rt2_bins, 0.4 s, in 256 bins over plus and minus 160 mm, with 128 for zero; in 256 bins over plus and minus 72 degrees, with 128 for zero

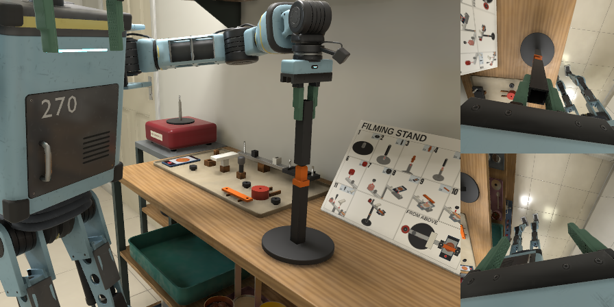R 373 -216 495, 0 0 -100, 0 -100 0, 110. L 561 229 338, 0 0 -100, -51 -86 0, 26. Base. Camera 838 -638 498, -46 85 -27, 88 48 0

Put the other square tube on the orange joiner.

0 128 128 128 128 128 128 0 128 128 122 127 128 129 254 128 128 128
